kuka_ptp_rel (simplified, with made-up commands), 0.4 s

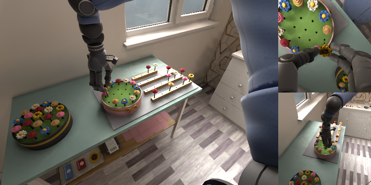R joints 125 22 -113 115 -68 25 37, 654 -14 193, 1 0 -100, -81 58 0, 26, tips 0 -24 176, 15 24 178, -15 24 177. Torso joints 573. Base. Camera 136 -29 595, 70 -22 -68, -30 -96 0

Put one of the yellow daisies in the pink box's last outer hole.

PTP_REL {A1 -1.50, A2 -0.24, A3 -0.37, A4 0.23, A5 0.50, A6 -1.71, A7 0.41}
GRIP(10.6)
